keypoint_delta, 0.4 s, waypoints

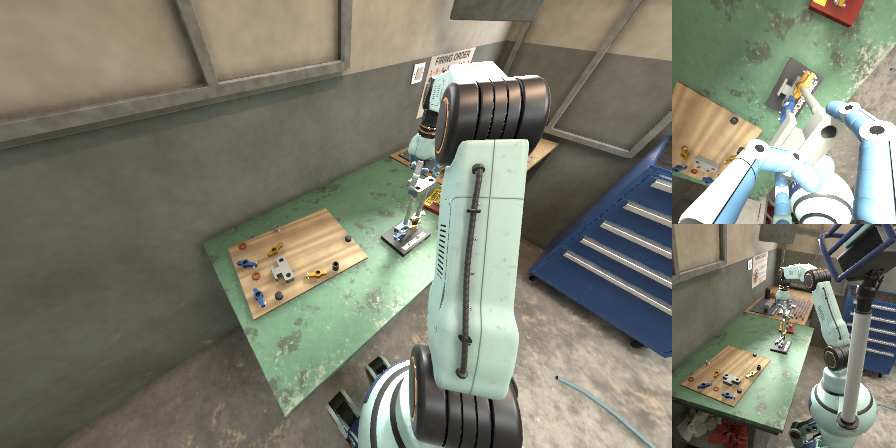R 263 436 621, 0 100 -1, 62 -1 -79, 89, tips 0 27 98, 52 30 147, -63 32 145. Base. Head -37 47. Camera 709, 0 73 69, 100 0 0

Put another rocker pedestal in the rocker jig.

R500527508514501487492497508t500500500i484498500m514498501 B500500500
